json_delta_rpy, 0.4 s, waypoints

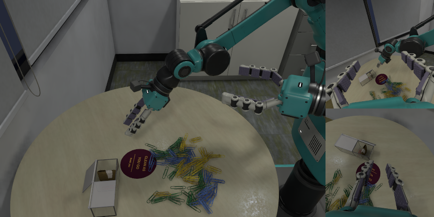R 796 94 149, 60 13 -79, 21 -98 -1, 40. L 533 196 380, 86 -50 -8, -50 -87 -1, 116. Camera 692 663 703, 0 -76 -65, -100 1 -1

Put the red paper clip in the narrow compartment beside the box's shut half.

{"done": true}
